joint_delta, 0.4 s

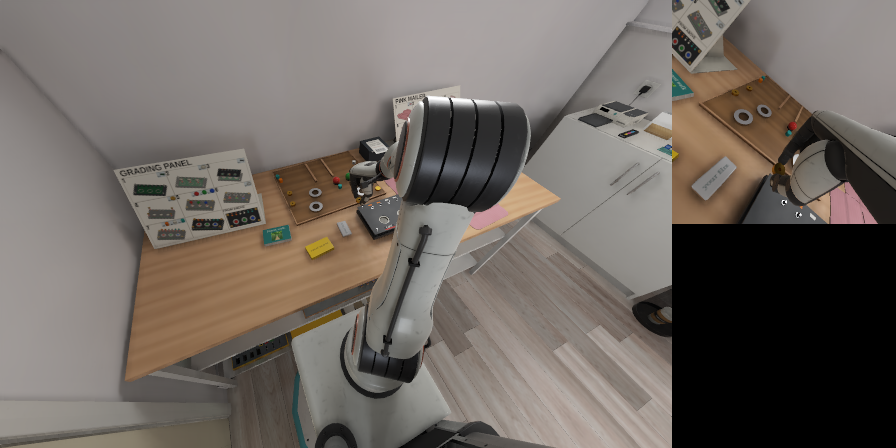R joints 35 10 120 46 36 -96, 557 -210 108, 3 0 -100, 99 14 3, 8, tips 22 45 176, 22 86 178, 9 63 95, -14 59 84, -31 58 76. Torso joints 471. Base. Camera 11 125 732, 58 -25 -78, -40 -92 0

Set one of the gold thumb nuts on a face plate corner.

R602429596496560382492t501506499i501494498m500500500r500500500l501500501 B500500500
